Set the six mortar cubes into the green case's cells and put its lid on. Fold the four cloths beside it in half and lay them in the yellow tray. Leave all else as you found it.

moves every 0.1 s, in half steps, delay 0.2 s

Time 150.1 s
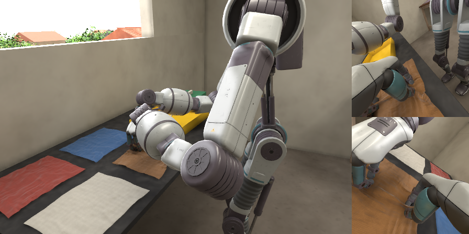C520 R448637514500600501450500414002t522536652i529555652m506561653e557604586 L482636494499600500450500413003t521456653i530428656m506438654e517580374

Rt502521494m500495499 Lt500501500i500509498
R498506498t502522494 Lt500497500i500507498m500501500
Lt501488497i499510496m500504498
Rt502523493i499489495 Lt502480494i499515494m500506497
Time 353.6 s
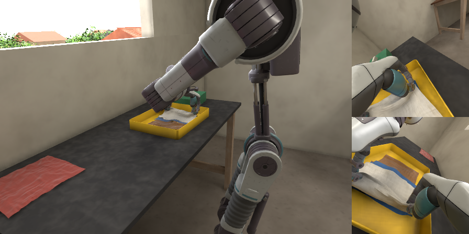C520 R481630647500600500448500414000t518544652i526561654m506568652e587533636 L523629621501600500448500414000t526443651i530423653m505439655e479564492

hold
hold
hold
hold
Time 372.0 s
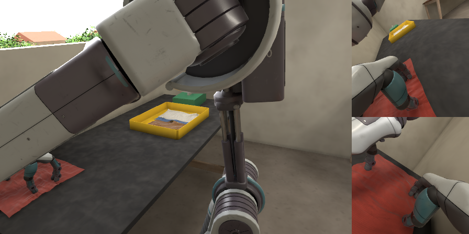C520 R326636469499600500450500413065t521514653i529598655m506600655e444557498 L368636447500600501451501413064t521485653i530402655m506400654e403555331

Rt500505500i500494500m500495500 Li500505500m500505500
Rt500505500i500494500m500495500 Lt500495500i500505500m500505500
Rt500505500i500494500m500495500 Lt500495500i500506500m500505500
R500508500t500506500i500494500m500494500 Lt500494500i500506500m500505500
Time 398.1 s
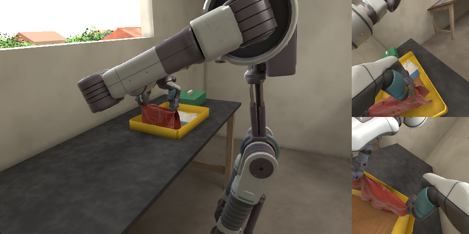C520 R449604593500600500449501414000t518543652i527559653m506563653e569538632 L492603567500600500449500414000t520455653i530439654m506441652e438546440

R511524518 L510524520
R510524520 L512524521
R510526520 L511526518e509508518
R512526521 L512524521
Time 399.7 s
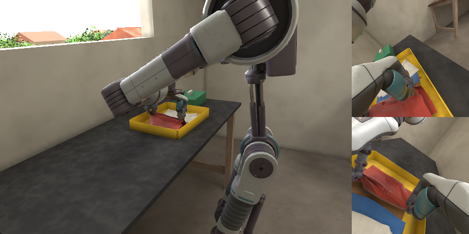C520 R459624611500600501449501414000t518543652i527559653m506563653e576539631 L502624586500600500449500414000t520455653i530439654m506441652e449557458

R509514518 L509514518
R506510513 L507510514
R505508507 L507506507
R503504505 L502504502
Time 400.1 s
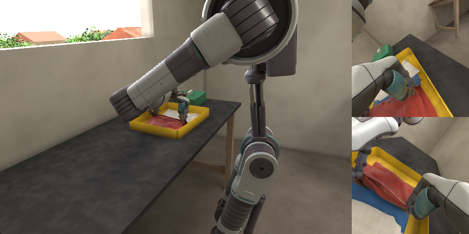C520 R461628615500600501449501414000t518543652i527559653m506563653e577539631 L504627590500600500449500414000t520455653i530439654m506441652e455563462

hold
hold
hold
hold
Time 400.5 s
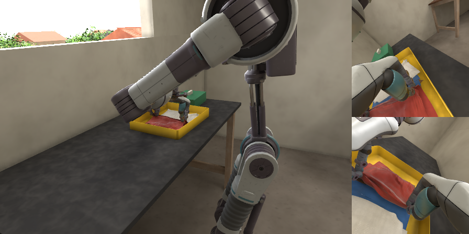C520 R462629617500600501449501414000t518543652i527559653m506563653e577539631 L505628591500600500449500414000t520455653i530439654m506441652e456564463

R500500500500500502500
Rt505517495i502491496m500498499 Lt503481494i499510496m500500499
R500502500t504509499i503503500m500503501 L500502500t502491498i500499499m500494501
Rt503504501i502510501m500507502 Lt501498500i500492500m500490502
Rt503502501i501511501 Li500491500m500490502
Ri501509500m500505500 Lm500494501
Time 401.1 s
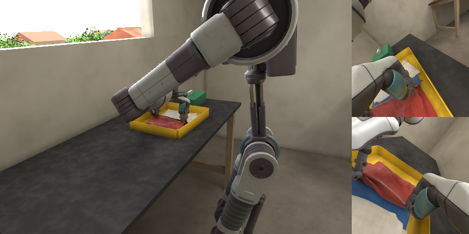C520 R462629617500600501449500414000t519544652i529561654m506564653e578539631 L505628591500600500449500414000t520454653i530437655m506439653e456564463

Rt501499500i501505500m500502500 Lt501501500
Rt500497500i500503500m500503500 Lt501504500i500497500m500497500
R500502500 L500502500t500502500i500499500m500498500
R500504500t500495500i500504500m500505500 L500504500t500505500i500497500m500495500
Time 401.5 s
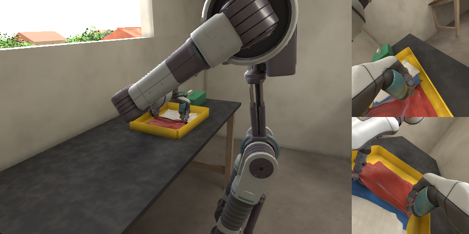C520 R462629616500600501449500414005t521546653i530572654m506571654e577540631 L505628591500600500449500414004t521453653i530429655m506430654e456564463

R500506500t500498500i500501500m500502500 L500506500t500502500i500499500m500498500
R502504502t500495500i500504500m500504500 L502504502t500505500i500496500m500496500
R503500505t500498500i500502500m500502500 L503500505t500502500i500498500m500499500
R506490511t500495500i500505500m500505500 L508492512t500505500i500495500m500496500
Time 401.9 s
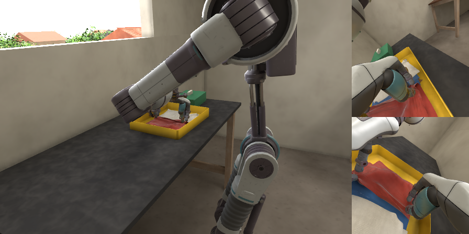C520 R462630616500600501449500414013t521542653i530575654m506575654e577540631 L505629591500600500449500414011t521458653i530426655m506426654e456564463

R511482518t500498500i500502500m500502500 L511484518t500501500i500499500m500498500
R512472521t500495500i500504500m500504500 L511472518t500504500i500496500m500495500
R509464516t500498500i500501500m500502500 L509464516t500501500i500499500m500498500
R504460509t500497500i500503500m500503500 L504458509t500505500i500496500m500496500
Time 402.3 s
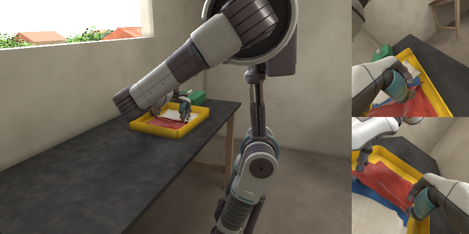C520 R463629618500600501449500414020t521538653i530578654m506578654e579538631 L506628593500600500449500414018t521461653i530423655m506423654e457564465

R500458500 L500458502t500502500i500498500m500499500
R494462487t500498500m500502500 L494460491t500503500i500497500m500498500
R490464480 L490464480
R487464475 L487464475
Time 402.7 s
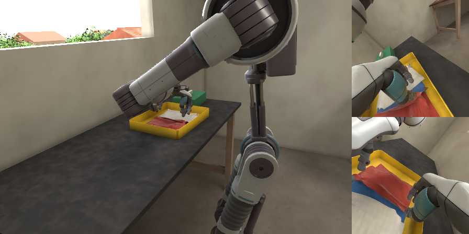C520 R465620621499600501449500414027t521535653i530582654m506582654e581534633 L508619596500600500449500414026t521465653i530419655m506419654e456560468

R485464475i500501500 L485464473t500501500i500499500m500499500
R485464473 L485464473
R487466475e491488504 L487466475e478478479
R488468477 L488470479
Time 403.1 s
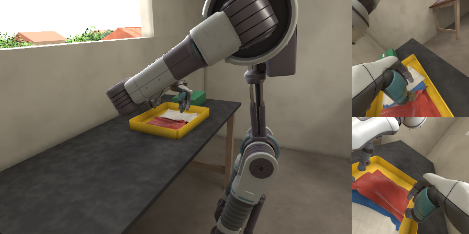C520 R462612616500600501449500414029t521534653i530582654m506583654e580532634 L505611591500600501449500414028t521466653i530418655m506418654e451557463

R489474482 L487474481
R493484484 L493484484
R494488491 L496486491
hold
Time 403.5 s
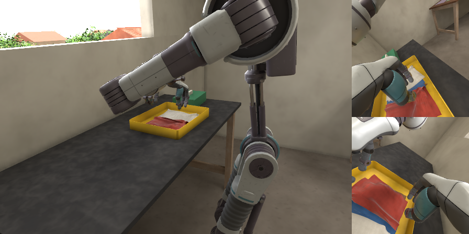C520 R460606612499600501449500414029t521534653i530583654m506583654e579530634 L503605586500600501449501414029t521467653i530417655m506417654e447554459

R500498500
L500500500
hold
hold
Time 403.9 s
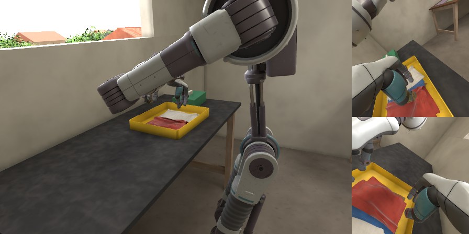C520 R459604610499600501449500414029t521534653i530583654m506583654e579530634 L502603585500600501449500414029t521467653i530417655m506417654e446553458

hold
Lt500502501i499498501
Lt500511502i498486502m500508495
Lt500527502i495472502m501523473
Lt501537500i494461498m502526454
Lt501535497i494471497m504518453
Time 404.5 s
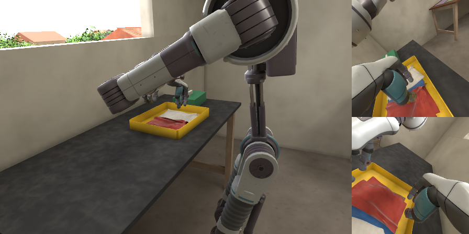C520 R459604610499600500449500414029t521534653i530583654m506583654e579530634 L502603584500600500449500414033t521470654i529413656m506419653e446553458

Lt501523496i496481496m502507470
Lm500502488
Lt500504499m500500493
Lm500499495
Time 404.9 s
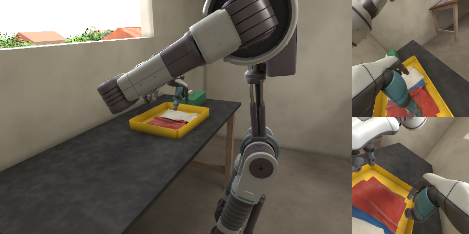C520 R459604610499600500449500414029t521534653i530583654m506583654e579530634 L502603585500600500449500414076t521507654i523375654m509446604e446553458

Lt500495501i500502500
L498502498500502500500t500493502i500503501
L497504495500504500500t500487503i500508502m500500497
L496504491500506500500t500496500i500501500m500500499
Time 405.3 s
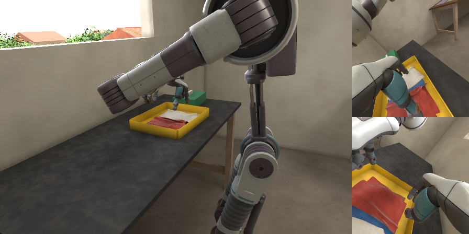C520 R459604610499600500449500414029t521534653i530583654m506583654e579530634 L502603585500600500449500414083t522513652i522373654m509446593e446553458

L496504489500506500500t500496501i500504501m500500499
L496506487500508500500t500504499i500498499m500500501
L496506487500508500500t500500499i500502499m500500501
L496506487500508498500t500499499i500502499
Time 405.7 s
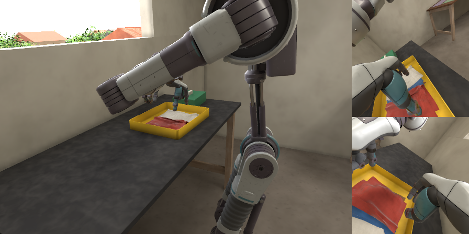C520 R459604610499600500449500414029t521534653i530583654m506583654e579530634 L501604583500600500446500416071t522504654i522379655m509446592e446553456

L496506487500510498500t499497500i499504500
L494508487500510500500t499495500i499505500
L494506487500508500500i500505500
L494506489500508500500i500504500
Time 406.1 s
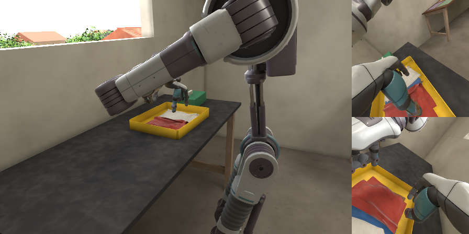C520 R459604610499600500449500414029t521534653i530583654m506583654e579530634 L500605580501600501440501420069t522503653i522382655m509446593e445554454

L496506489500508498500t500496500i500504500
L496508487500508498500t500496500i500505500
L494508487500508500500t500495500
L494506487500508500500i500504500
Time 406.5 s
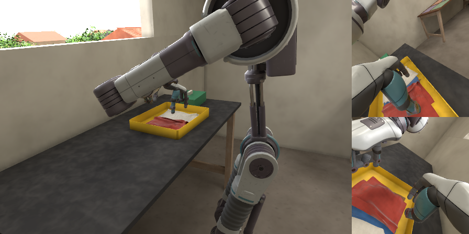C520 R459604610499600500449500414029t521534653i530583654m506583654e579530634 L499607577501600501436502424061t521498653i521388655m509446593e445554452

L494506487500508500500t500495500i500505500
L496506487500508500500
L496506487500508500500t500495500i500505500
L496506487500510498500i500505500
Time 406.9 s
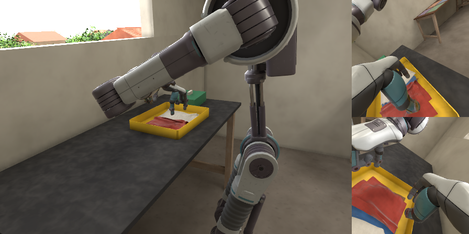C520 R459604610499600500449500414029t521534653i530583654m506583654e579530634 L498608575501600502431502428053t521493653i521394655m509446593e444554450

L494508487500510498500t500496500i500505500
L494508489500508500500t500496500i500505500
L496506489500508500500t500495500i500505500
L496506487500508500500t500493500i500505500
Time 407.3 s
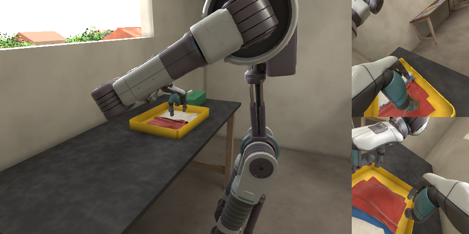C520 R459604610499600500449500414029t521534653i530583654m506583654e579530634 L497609572502600502426503433045t521488653i521400655m509446593e444555448

L494506487498508500500t500495500i500504500
L494506487498508500500t500496500i500504500
L494506489500508498500t500495500i500505500
L496508487500508498500i500505500
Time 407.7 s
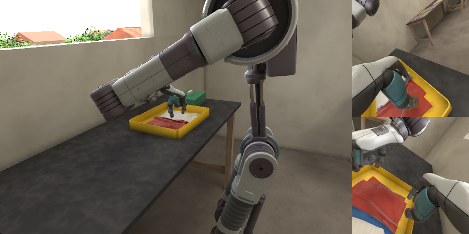C520 R459604610499600500449500414029t521534653i530583654m506583654e579530634 L497611569502600502423503436037t521483653i522405655m509446593e444555447

L496508487500508500500t500495500i500505500
L496512489500508500500t500496500i500504500e497498495
L498522491500506500500t500495500i500505500e501502496
L497532495500504500500t500495500e505510497
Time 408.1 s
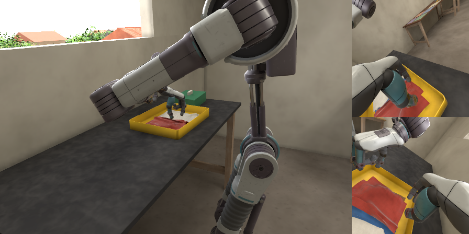C520 R459604610500600500449500414029t521534653i530583654m506583654e579530634 L496612567503600502419503441029t521477653i522410655m509446593e444556445

L498536498t500495500i500503500
L500532498t500495500
L500524500t501496499i501505499
L500512500t501491498i502510498m500500496
